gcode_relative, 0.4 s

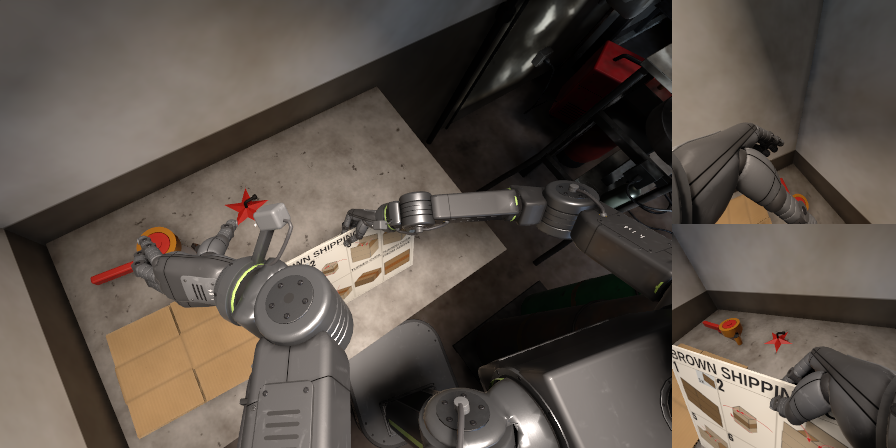R 441 198 1013, -38 56 -74, 92 25 -29, 0, tips 14 31 104, 18 41 105, 4 41 103, -11 39 102, -23 40 92. L 389 455 1409, 74 5 -67, 1 -100 -6, 81, tips 13 10 103, 18 -89 104, 3 -89 105, -11 -90 102, -24 -88 86. Base. Camera 222 360 1821, 30 -18 -94, -30 -95 8

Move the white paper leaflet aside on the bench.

T1 G91 G1 X-30.4 Y-8.4 Z35.7 A1.1 B-5.0 C-0.4 S0.0
T1 M100 (thumb) -0.9 -0.2 0.7
T1 M100 (index) -0.3 -1.0 -0.5
T1 M100 (middle) 0.6 0.7 1.6
T2 G91 G1 X-0.3 Y-0.4 Z0.2
